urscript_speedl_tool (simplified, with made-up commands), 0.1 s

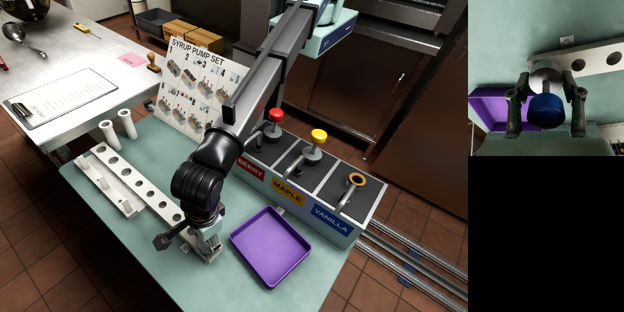R -55 583 248, 0 100 0, -64 0 77, 51. Base. Camera 634, 1 75 66, 100 -2 0

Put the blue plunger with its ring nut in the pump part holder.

speedl(in_tool([0.007, 0.005, 0.008, 0.00, 0.00, 0.00]), a=5)
rq_move(149)
set_base([0.000, 0.000, 0.00])
